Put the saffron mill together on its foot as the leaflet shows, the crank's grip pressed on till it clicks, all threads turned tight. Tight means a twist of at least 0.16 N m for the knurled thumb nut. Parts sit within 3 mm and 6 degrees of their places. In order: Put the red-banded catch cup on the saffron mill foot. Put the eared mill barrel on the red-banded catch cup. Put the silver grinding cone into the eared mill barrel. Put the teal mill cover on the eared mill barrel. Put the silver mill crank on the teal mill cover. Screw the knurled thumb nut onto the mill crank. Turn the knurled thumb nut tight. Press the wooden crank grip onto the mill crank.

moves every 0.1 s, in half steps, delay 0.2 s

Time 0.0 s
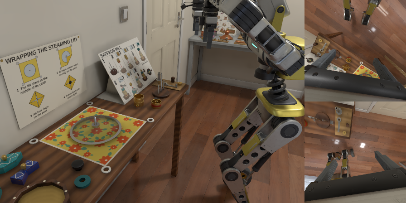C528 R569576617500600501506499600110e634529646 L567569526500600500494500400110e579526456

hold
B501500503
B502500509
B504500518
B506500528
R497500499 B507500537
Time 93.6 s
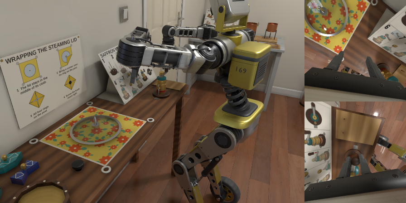C528 R526623587498600497600502496024e587578626 L482610517483598502513500599066e486554444

hold
R500496500
R500480500
R503462503
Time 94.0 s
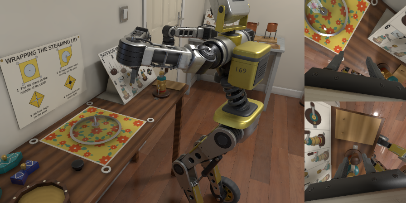C528 R526623587498600497600502496040e587578626 L482610517483598502513500599066e486554444

R520450512e512470508
R539446523e536466520
R566460536e566480530
R587478545
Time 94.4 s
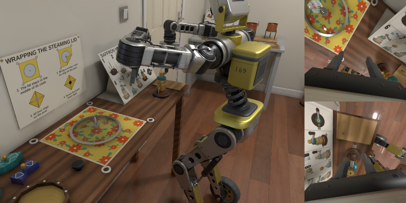C528 R529614589498600497600502496040e589574627 L482610517483598502513500599066e486554444

R592486548
R583490542
R561494530
R538496519
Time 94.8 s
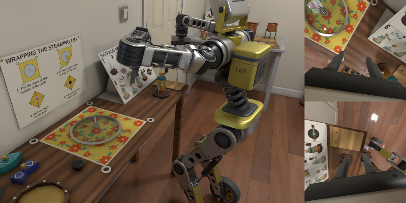C528 R547609598497600497600503496040e606572634 L482610517483598502513500599066e486554444

R516498509
R505500502
hold
hold
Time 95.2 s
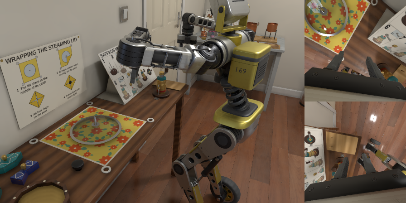C528 R554608602498600497600502496040e617572635 L482610517483598502513500599066e486554444

hold
hold
hold
hold
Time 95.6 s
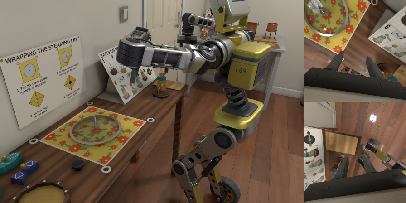C528 R554608602498600497600502496040e617572635 L482610517483598502513500599066e486554444

hold
hold
hold
hold
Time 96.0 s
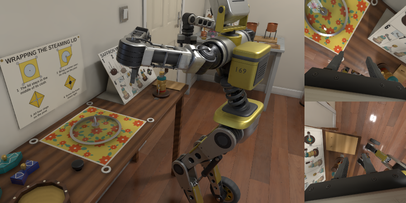C528 R554608602498600497600502496040e617572635 L482610517483598502513500599066e486554444

done
